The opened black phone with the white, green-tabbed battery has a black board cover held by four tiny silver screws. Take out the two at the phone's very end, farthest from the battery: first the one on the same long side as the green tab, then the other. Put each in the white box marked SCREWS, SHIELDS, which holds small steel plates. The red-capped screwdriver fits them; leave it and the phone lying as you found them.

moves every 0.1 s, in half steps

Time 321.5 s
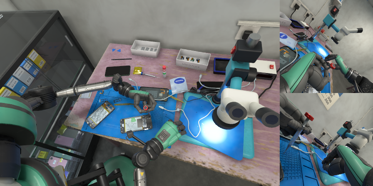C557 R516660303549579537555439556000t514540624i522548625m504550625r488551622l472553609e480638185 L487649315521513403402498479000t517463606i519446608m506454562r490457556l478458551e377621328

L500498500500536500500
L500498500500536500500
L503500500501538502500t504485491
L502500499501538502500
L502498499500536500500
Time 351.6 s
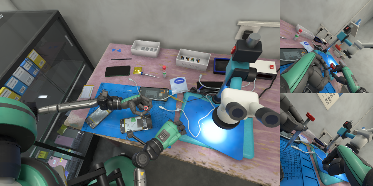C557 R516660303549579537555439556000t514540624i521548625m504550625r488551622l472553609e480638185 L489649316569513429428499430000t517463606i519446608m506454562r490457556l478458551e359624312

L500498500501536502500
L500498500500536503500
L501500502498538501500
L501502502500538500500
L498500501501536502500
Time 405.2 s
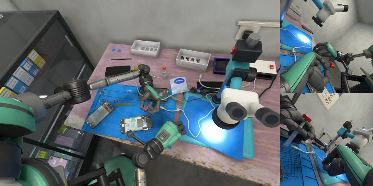C557 R516660303549579537555439556000t513539623i522548625m504550625r488551622l472553609e480638185 L485651315455513412411499545000t517463606i519446608m506454562r490457556l478458551e417618331

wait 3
L502500499
hold
L502502499
L502502499
hold
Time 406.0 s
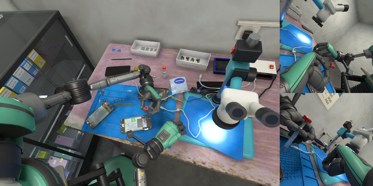C557 R516660303549579537555439556000t513539623i522548625m504550625r488551622l472553609e480638185 L485651315455513412411499545000t517463606i519446608m506454562r490457556l478458551e418619331

L500502500
L500504500
L500504500
Ri500502500 L502504499
L502506499503500500500
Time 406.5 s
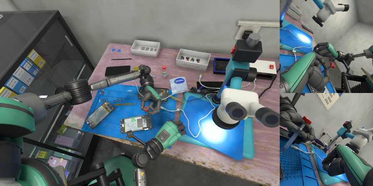C557 R516660303549579537555439556000t513539623i522548625m504550625r488551622l472553609e480638185 L486652315455513412411499545000t518463606i519446608m506454562r490457556l478458551e419619330

hold
hold
L500506500500492500500
L500506500500484500500
L496506501498478501500
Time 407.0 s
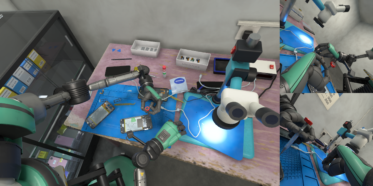C557 R516660303549579537555439556000t513539623i521548625m504550625r488551622l472553609e480638185 L486652314460515409408499540000t519463606i519446608m506454562r490457556l478458551e415619331

L496506501498472501500
L497506500500470500500
L498506501500470500500
L498506501498470501500
L498504501498468501500
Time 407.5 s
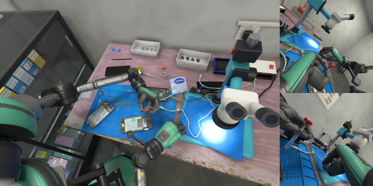C557 R516660303549579537555439556000t513539623i521548625m504550625r488551622l472553609e480638185 L487652314485515402401499515000t519463606i519446608m506454562r490457556l478458551e399622332

L497506500498468501500
L497506500498470501500e442496494
L497506500500470500500
L497506500500470500500
L497506500498470501500
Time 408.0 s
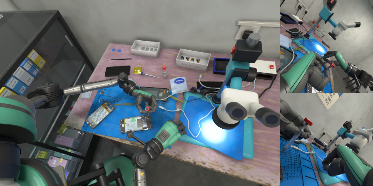C557 R516660303549579537555439556000t513539623i521548625m504550625r488551622l472553609e479638185 L488652314513515402401499487000t519463606i519446608m506454562r490457556l478458551e384622330

L498506501497468500500
Ri500503500 L498506501499468498500
L497506500498470501500
L497506500498470501500
L499506498500470500500
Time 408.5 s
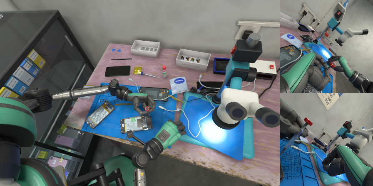C557 R516660303549579537555439556000t513539623i521548625m504550625r488551622l472553609e479638185 L489652315540514409408499460000t519463606i519446608m506454562r490457556l478458551e371622325

L499506498499470498500e464516459
L497504500499468498500
L497504500498468501500
L497506500498470501500
L498506501499470498500
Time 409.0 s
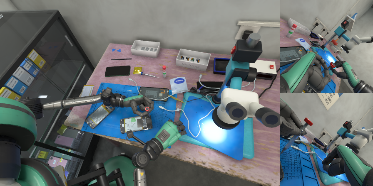C557 R516660303549579537555439556000t513539623i521548625m504550625r488551622l472553609e479638185 L489652315563514424423499436000t518463606i519446608m506454562r490457556l478458551e362624315

L500504500499470498500
L499504498500470500500
L497506500500468500500
L498506501497468500500
L498504501497470500500t500485493i504516488
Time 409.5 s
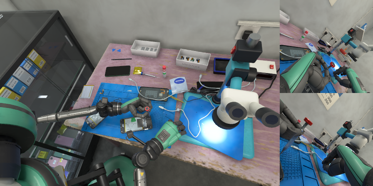C557 R516660303549579537555439556000t513539623i521548625m504550625r488551622l472553609e479638185 L490653316582514444444499417000t518463606i519446608m506454562r490457556l478458551e358629302

L497504500500470500500
L498506501500468500500
L498506501500468500500
L498506501500470500500
L498506501499474498500
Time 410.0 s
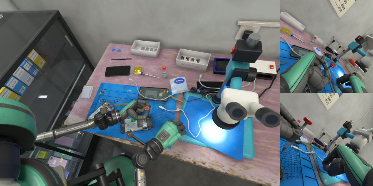C557 R516660303549579537555439556000t513539623i521548625m504550625r488551622l472553609e479638185 L490653317594514469469499405000t518463606i519447607m506454562r490457556l478458551e359634282

L500506500497480500500
L500506500498488501500
hold
hold
L498502501
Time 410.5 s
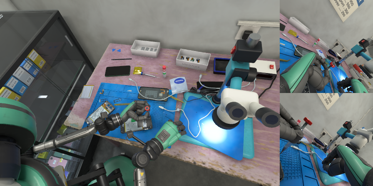C557 R516660303549579537555439556000t513539623i521548625m504550625r488551622l472553609e479638185 L490653317597514478478499402000t518463606i519447607m506454562r490457556l478458551e361635273

L500498500
L500496500
L498492501500502500500
L498488501500508500500t503484491
L500488500500518500500
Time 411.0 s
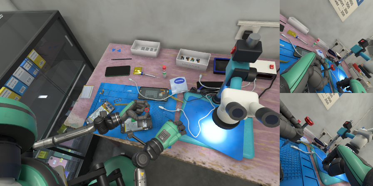C557 R516660303549579537555439556000t513539623i521548625m504550625r488551622l472553609e479638185 L490651317596514475475498403000t515463607i519447607m506454562r490457556l478458551e359634278

L501490502500528500500
L501492502500534500500
L500496500500536500500
L500498500500536500500
L500500500500538500500i503515490
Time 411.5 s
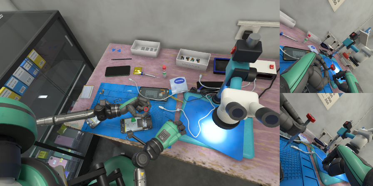C557 R516660303549579537555439556000t513539623i521548625m504550625r488551622l472553609e479638185 L489650316584514448448498415000t515463607i519447607m506454562r490457556l478458551e356628302

L501500502500538500500e513474571
L501500502500536500500
L501500502501536502500
L500500500501536502500
L498498501500536500500
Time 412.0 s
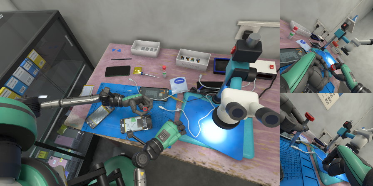C557 R516660303549579537555439556000t513539623i521548625m504550625r488551622l472553609e479638185 L489649315561513422422499438000t515463607i519447607m506454562r490457556l478458551e362622318

L500500500500538500500t505484490
L501500502501538502500
L501500502501536502500
L500500500501536502500
L500498500501536502500
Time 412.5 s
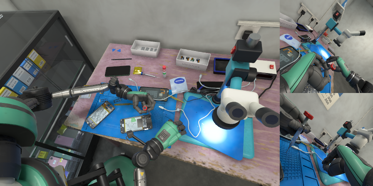C557 R516660303549579537555439556000t513539623i521548625m504550625r488551622l472553609e479638185 L488649315534513407406499465000t517463606i519447607m506454562r490457556l478458551e374621327

L501498502500536500500
L501500502500536500500e561498521
L502500499501538502500
Ri501502500 L502498499501538502500
L500498500500536500500
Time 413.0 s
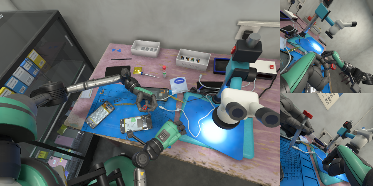C557 R516660303549579537555439556000t513539623i521548625m504550625r488551622l472553609e479638185 L487649315496513401400498503000t517463606i519447607m506454562r490457556l478458551e391621332

L500500500500536500500
L500500497501536502500
L500498497501538502500
L502498499500536500500t504483490i503514491
L502500499500528500500
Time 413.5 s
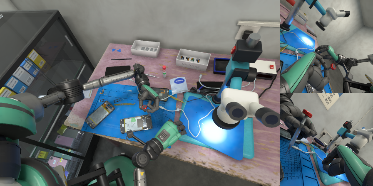C557 R516660303549579537555439556000t513539623i522548625m504550625r488551622l472553609e479638185 L485649315463512408407498537000t517463606i519447607m506454562r490457556l478458551e411619332

L499504498502520499500
L500506500
L500508500500504500500
hold
L500502500
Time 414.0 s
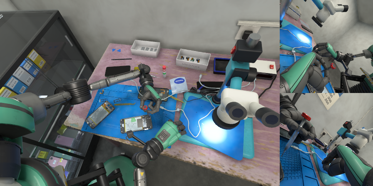C557 R516660303549579537555439556000t513539623i522548625m504550625r488551622l472553609e479638185 L485650315455513412411499545000t517463606i519447607m506454562r490457556l478458551e418618331

L500502500
hold
hold
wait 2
Ri500502500 L498500501
L497500502
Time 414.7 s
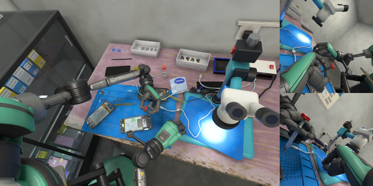C557 R516660303549579537555439556000t513539623i522548625m504550625r488551622l472553609e479638185 L485651315455513412411499545000t517463606i519447607m506454562r490457556l478458551e418618330

L494500502
L494500502
L497502502
hold
hold
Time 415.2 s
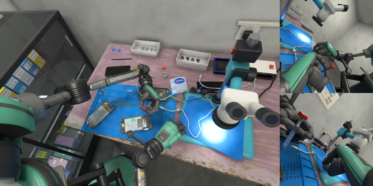C557 R516660303549579537555439556000t513539623i521548625m504550625r488551622l472553609e479638185 L484651316455513412411499545000t517463606i519447607m506454562r490457556l478458551e418618331

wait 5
L499500498
Lt504483489i503514491
hold
L500500500
L500502500
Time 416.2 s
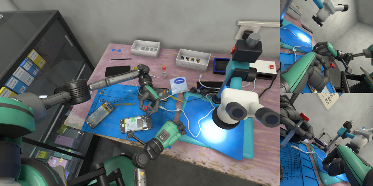C557 R516660303549579537555439556000t513539623i521548625m504550625r488551622l472553609e479638185 L484651315455513412411499545000t518463606i519446608m506454562r490457556l478458551e417619331

L502502499
L503504498
L507504495502500499500
L510502493
L508502494503500500500
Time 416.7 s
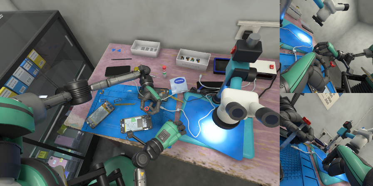C557 R516660303549579537555439556000t513539623i521548625m504550625r488551622l472553609e479638185 L485652315455514412411499545000t519463605i519446608m506454562r490457556l478458551e419619330

hold
hold
Ri500503500
hold
L498498501
L498494501
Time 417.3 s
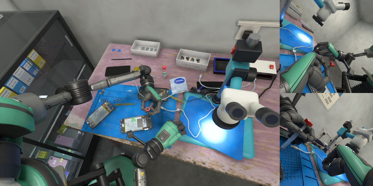C557 R516660303549579537555439556000t513539623i521548625m504550625r488551622l472553609e479638185 L486652314455514412411498545000t519463605i519446608m506454562r490457556l478458551e419619330

L500492500
L500492500
L500494500t502484491i503515490
L501496502497500500500
hold
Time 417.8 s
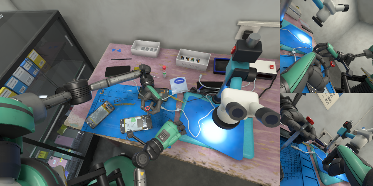C557 R516660303549579537555439556000t513539623i521548625m504550625r488551622l472553609e479638185 L486651315455513412411499545000t519463606i519446608m506454562r490457556l478458551e419618330

L500500500
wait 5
L502500499
L503500498
L505500497
L505500497
